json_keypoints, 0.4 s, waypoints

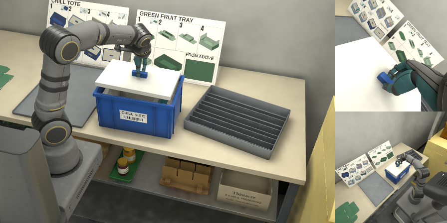R 457 -145 1081, -17 6 -98, 98 8 -16, 10, tips 14 29 104, 20 52 103, 3 51 102. Base. Camera -684 -558 1885, 75 19 -63, 27 -96 2
{"arm": {"points": [477.1, -152.5, 1199.0, 442.0, -146.4, 1083.4, 472.0, -144.0, 1078.5], "thumb": [14.2, 28.6, 104.2], "index": [20.0, 52.0, 103.2], "middle": [3.2, 51.4, 101.6]}, "base": [0.0, 0.0, 0.000]}

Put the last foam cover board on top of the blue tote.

{"arm": {"points": [480.4, -155.6, 1182.4, 450.2, -148.9, 1066.0, 469.8, -147.3, 1062.7], "thumb": [14.4, 47.0, 96.9], "index": [18.2, 43.9, 100.1], "middle": [4.1, 43.4, 97.8]}, "base": [0.0, 0.3, 0.000]}
